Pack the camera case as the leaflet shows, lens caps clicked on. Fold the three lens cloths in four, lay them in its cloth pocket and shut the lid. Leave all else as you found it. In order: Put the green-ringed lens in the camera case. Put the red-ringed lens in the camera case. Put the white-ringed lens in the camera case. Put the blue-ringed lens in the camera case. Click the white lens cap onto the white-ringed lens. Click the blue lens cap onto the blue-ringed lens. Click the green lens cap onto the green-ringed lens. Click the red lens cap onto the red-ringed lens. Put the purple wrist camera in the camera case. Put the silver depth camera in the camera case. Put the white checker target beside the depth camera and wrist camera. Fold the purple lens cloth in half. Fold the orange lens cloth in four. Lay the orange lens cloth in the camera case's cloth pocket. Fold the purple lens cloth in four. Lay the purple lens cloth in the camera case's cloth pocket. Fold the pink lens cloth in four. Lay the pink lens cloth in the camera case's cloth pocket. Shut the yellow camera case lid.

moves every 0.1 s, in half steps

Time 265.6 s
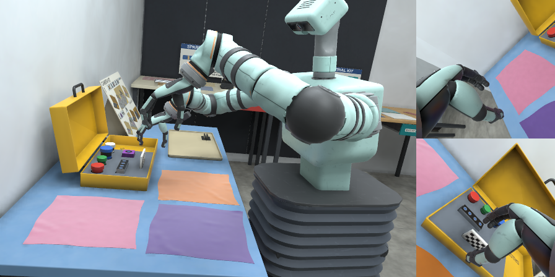C516 R467587523495600501400495494059t512503604i518575605m504576605e514563594 L484548439499600500599501513049t513490605i518429606m504427605e551523383

R553502445500502498500 L533546488500504498500t500507500i500495500m500498500
R553504445500502498500 L533546488500504500500m500496500
R552502447500502498500 L533546488500504500500e530534479
R554502447498502498500 L532546490500504498500e528532483
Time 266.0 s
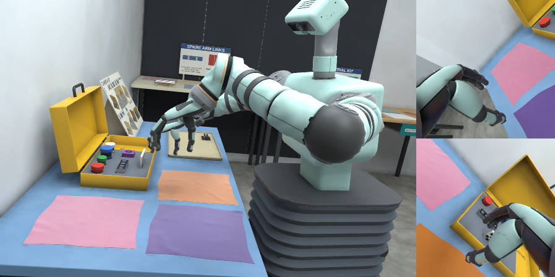C516 R480588509496600502400496496059t512503604i518575605m504576605e510565584 L492561435500600500600500510059t513496605i518424606m504425605e558529378

R553502445 L532546490500504498500
R552502447500502498500 L534546490500504500500
R552502447 L535546488500504500500
R553500445498500498500e480472441 L533546488500504500500
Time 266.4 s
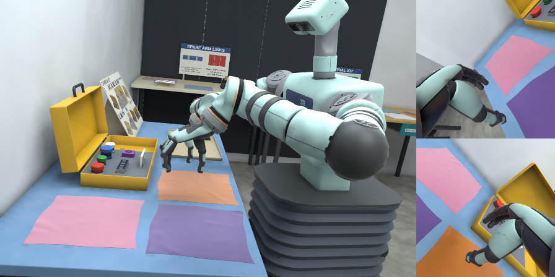C516 R490590498497600502400497497059t512503604i518575605m504576605e506563571 L498571433500600500600500507059t513496605i518424606m504424605e566533374

R553500445498502498500e476450441 L532546490500504500500
R552502447e475434436 L532546490500504500500
R554502449499502496500e482434432 L532546490500504500500
R552502448e491438429 L532546490500504500500
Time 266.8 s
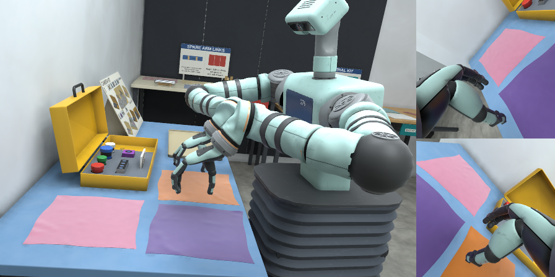C516 R502591484499600501400499498059t512503604i518575605m504576605e501550556 L506583429499600500600501503059t513497605i518424606m504424605e574537371

R547504452e498452431 L530548491500504498500
R544512457498502498500 L528550491500504500500
R532530471 L521556496
R519546483 L513562498
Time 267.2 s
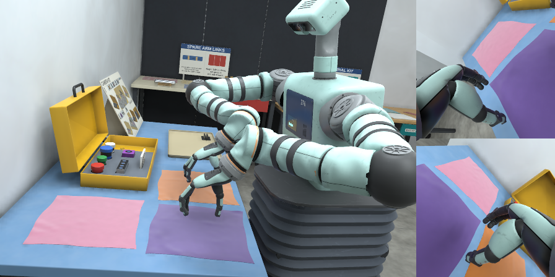C516 R510597475500600501400500500059t512503604i518575605m504576605e502544543 L511596427499600500600501501059t513497605i518424606m504424605e581541369

R509560494 L506568501
R504568501e517570507 L502568502498500500500
R502562502e520574514 L502560502
R502550502e518558511 L502550502
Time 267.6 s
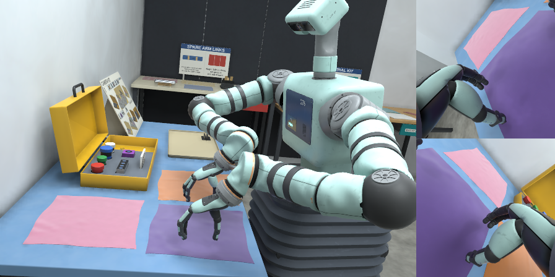C516 R511611474500600501400500499059t512503604i518575605m504576605e505558543 L511611427500600500600500501059t513497605i518424606m504424605e581551371

R504536503e513536508 L504536503500500500500
R503524505e507522505 L502524502
R501510504 L502510502
L502500502
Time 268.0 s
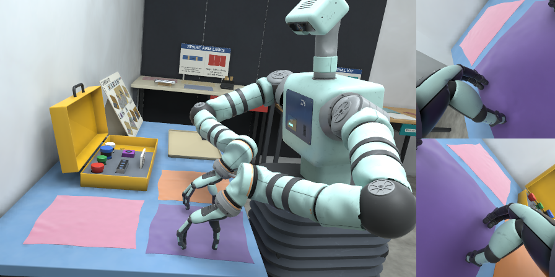C516 R511616475500600500400500499059t512503604i518575605m504576605e507563544 L511616427500600500600500501059t513497605i518424606m504424605e582555372

R502498502
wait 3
L502496502
L502494502
hold
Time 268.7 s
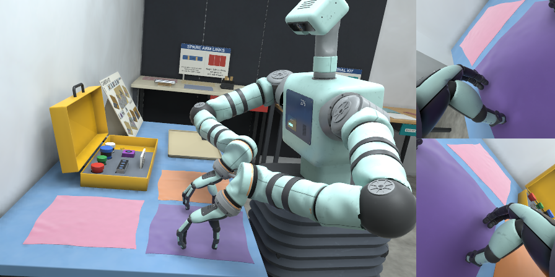C516 R511616475500600500400500499059t512503604i518575605m504576605e507564544 L511616427500600500600500501059t513497605i518424606m504424605e582555372

hold
L502496502
hold
L502498502
R502500502 L502500502
R502502502 L502502502
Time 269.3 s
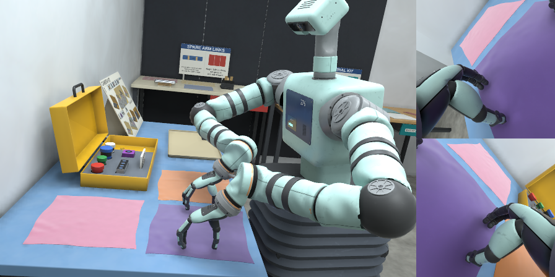C516 R511617475500600500400500499059t512503604i518575605m504576605e507564544 L511616427500600500600500501059t513497605i518424606m504424605e582555372

R502502500 L502502502
R502502500 L502502502
R502502502 L502502502
R502502502 L502502502
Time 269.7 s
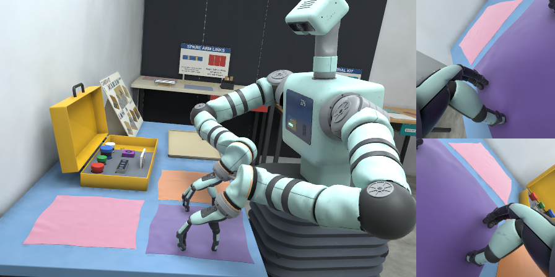C516 R511618475500600500400500499059t512503604i518575605m504576605e508564544 L511617427500600500600500501059t513497605i518424606m504424605e582556372

R502502502
L502500502
L502500502
L502502502
Lt500497500i500502500m500502500
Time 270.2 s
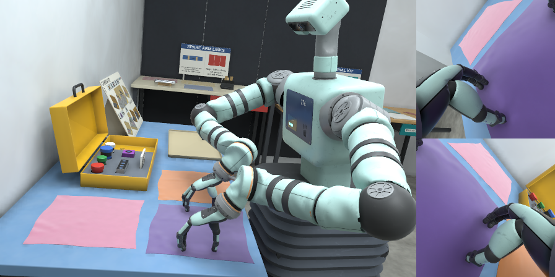C516 R511618475499600500400499499059t512503604i518575605m504576605e508564544 L511618427500600500600500501060t513497605i518424606m503424605e582557372

R502502502 Lt500489500i500507500m500505500
Lt501481499i500512500m500508500
Lt501485499i500509500
Rt500499501 Li500507499m500506499
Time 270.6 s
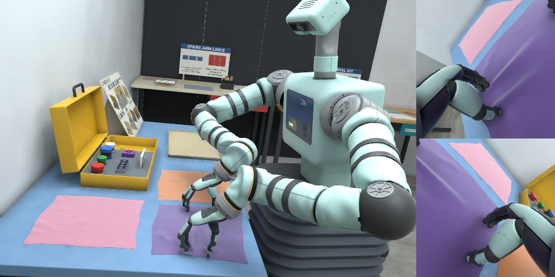C516 R511618475499600500400499499059t512503604i518575605m504576605e508565544 L512617428500600500600500501042t513486605i518432606m503430605e582557372

Rm499500501 Lt500496499i500506499m500507500
Lt500499499m500506500
Lt499500500
Lt499501500m500503500
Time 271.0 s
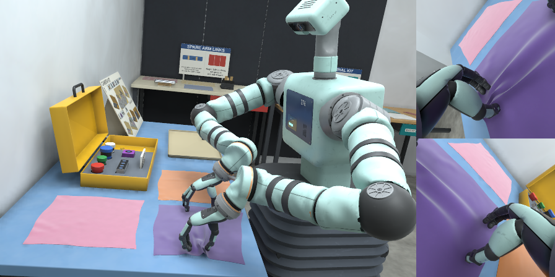C516 R511618475500600500400500499059t512503605i518575605m503575605e508564544 L511618428500600500600500501029t513480604i518438605m503438605e582557372

Rt501501499i500494500m500496500 Lt500498500i500503500m500503500
Rt500502499m500495500 L502502500t500490498i500508499m500505499
R502500502t500503499i500494500 Lt501483496i500512498m500507499
Rt500506500i500494500m500495500 Lt501484496i500511498m500507499
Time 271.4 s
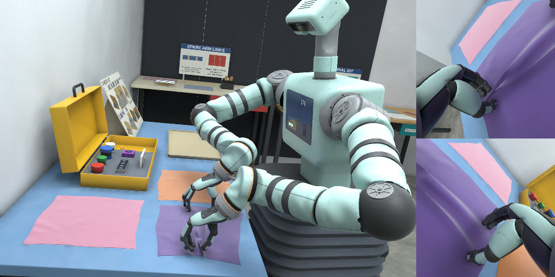C516 R511618475500600500400500499052t513505604i518569605m503571605e508564544 L511618428500600500600500501010t514469601i518447604m503445604e582557372

Rt500506500m500495500 Lt501489497i499509498m500506499
R504502503t500506500i500495500m500495500 L502500500t501493498i499507498m500505499
Rt500505500i500495500m500495500 L502500500i500506499m500504500
Rt500505500i500495500m500496500 L502502500t500494498i500506499m500504500
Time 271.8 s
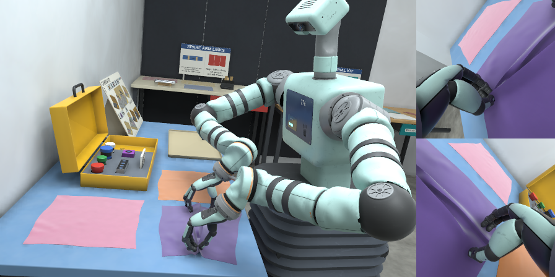C516 R511618475500600500400500499041t513511604i518564605m503566605e508565544 L512618427500600500600500501001t514464601i517452603m503450603e582557372

Rt500505500i500495500m500496500 Lt500493497i500507498m500504499
Rt500505500i499495500m500496500 Lt501492497i500507498m500505499
Rm500496500 Lt501491497i500508498
Rt500504500i500496500m500496500
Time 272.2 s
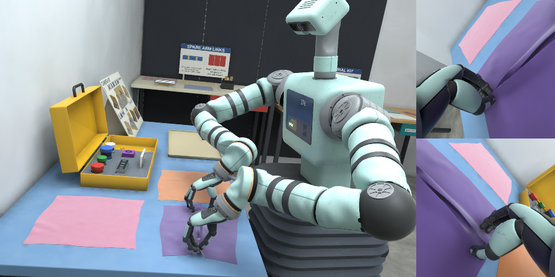C516 R511618475500600500400500499033t512514604i518559605m503561605e508565544 L511618427500600500600500501000t514464601i518452604m503451604e582557372

Rt500504500i500496500m500496500 L502502500t500490496i499508497m500505499
Rt500504500i500496500m500496500 Lt500489496i499509497
Rt500504500i500496500m500496500
Rt500504500i500496500m500496500 Lm501505499
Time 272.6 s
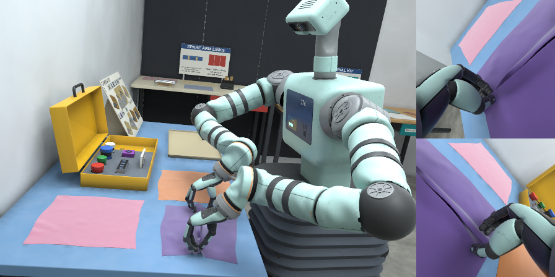C516 R511618475500600500400500499026t512517604i518555605m504556605e508565544 L511618428500600500600500501000t514464602i517452604m503452604e582557372

R502500502t500505500i500496500m500496500 L502502500t501488495i500510496m501506498
Ri500496500m500496500
Rt500505500i500496500m500496500
R502502502t500505500i500496500m500496500 L502502500
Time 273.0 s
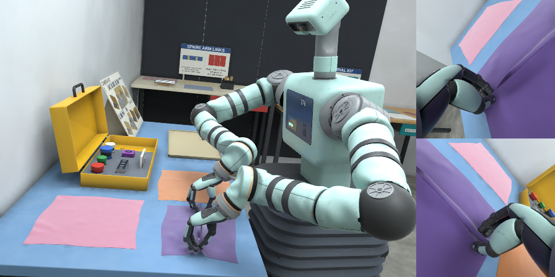C516 R511618475500600500400500499016t512522604i518550605m504551605e508565544 L511618427500600500600500501000t515465602i518452604m504453604e582557372

Rt500505500i500496500m500496500
Rt500505500i500496500m500496500
R500502502t500505500i500495500m500495500
Rt501506500i500494500m500495500
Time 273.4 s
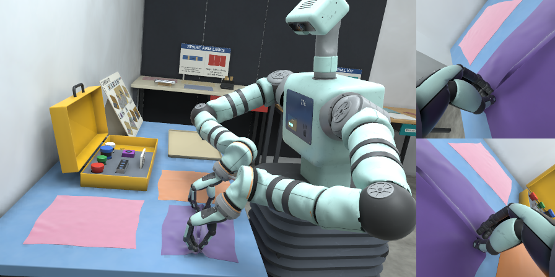C516 R511617475500600500400500499007t512526605i518545606m504546605e508564544 L511618427500600500600500501000t515465602i518452604m504453604e582557372

R502500502t501506500i500494500m500495500
Rt501506500i500494499m500495500
R502502502t500507500m500494500
Rt500504499i499497499m500496499
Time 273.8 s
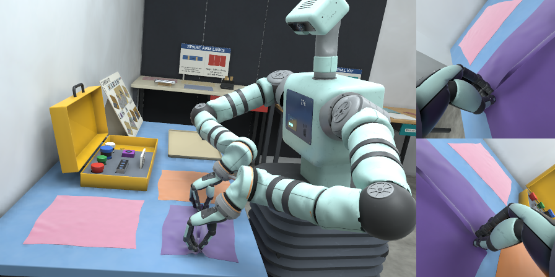C516 R511617475500600500400500499001t512528606i518540605m503542606e508564544 L511618427500600500600500501000t515465602i519452604m504453604e582557372

Rt501513497i499494498m500495498
R502502502t502521493i498489495m501493496
Rt503527489i498485493m501491495
hold
hold
Rm501491495
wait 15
R502504502
R502502502
hold
hold
hold
hold
hold
hold
hold
R501498504 L502498500
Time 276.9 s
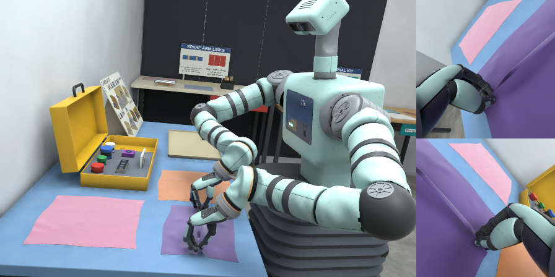C516 R511617474500600500400500499000t512529606i517540605m503541606e508564544 L511618427500600500600500501000t515465602i519452604m504453604e582557372

R501494504 L502494500
R502488502 L502488502
R502482502 L502482502
R502478502 L502476502
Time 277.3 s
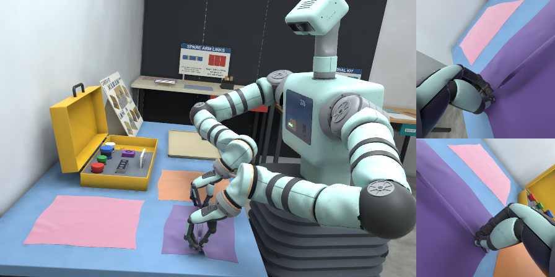C516 R511615475500600500400500499000t512529606i517540605m503541606e507563544 L511616427500600500600500501000t515465602i519452604m504454604e582556372

R502474502 L502472502
R502472502 L502472500
R502472502 L502474502
R502476502 L502476502
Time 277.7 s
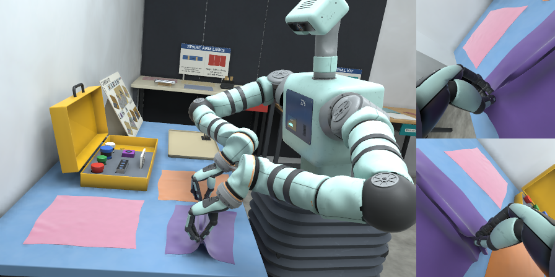C516 R511610475500600500400500499000t512529606i517540605m503541606e506559543 L512610427500600500600500501000t515464602i519452604m504454604e582552371

R502480500 L502480502
R502484500 L500484502
R502488502 L500488502
R502492502 L502492502
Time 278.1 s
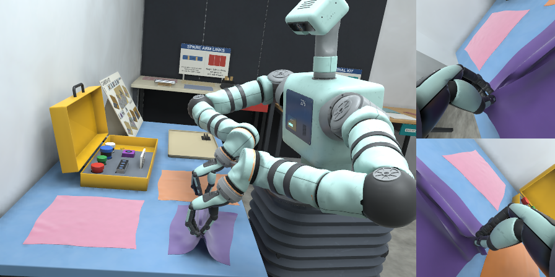C516 R511607475500600500400500499000t512529606i517540605m503541606e505557543 L511607427500600500600500501000t515464602i519452604m504454604e581550370

hold
hold
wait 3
R501498504
hold
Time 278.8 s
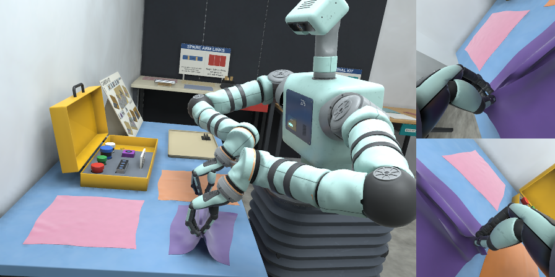C516 R511607475500600500400500499000t512529606i517540605m503541606e505557543 L511607427500600500600500501000t515464602i519452604m504454604e581550370

hold
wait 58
R504500503 L502500502
R504504503 L502502502
R504508503 L504506503
